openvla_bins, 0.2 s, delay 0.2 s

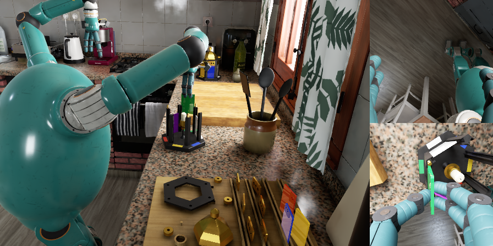R 15 -121 1252, -7 95 31, -24 29 -93, 0, tips 0 -7 145, 12 9 146, -12 8 146. L -408 -322 1358, -3 92 39, 58 34 -74, 126, tips 0 75 145, 12 -74 147, -12 -74 147. Base. Camera 580, 3 -92 -40

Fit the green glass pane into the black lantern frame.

128 153 139 128 128 128 0 128 128 128 128 128 128 128 128 128 128 128 128 128 128 128 255 128 128 128 128 128 128 128 128 128 128 128 128
